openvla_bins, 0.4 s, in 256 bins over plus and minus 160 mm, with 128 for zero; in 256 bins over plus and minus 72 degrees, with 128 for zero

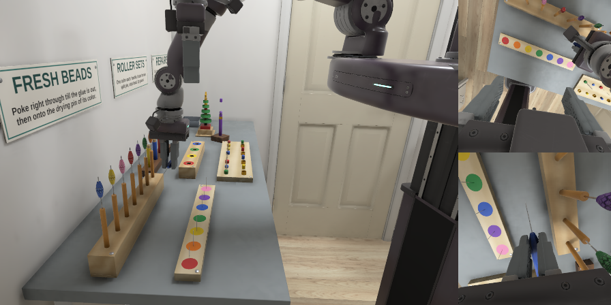R -162 29 798, -6 94 34, -100 -8 4, 15. L -76 -157 588, -3 94 34, -14 -34 93, 94. Base. Camera 421, 3 -94 -34

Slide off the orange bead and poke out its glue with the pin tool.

136 66 106 128 128 128 0 128 128 128 128 128 128 255 128 128 128
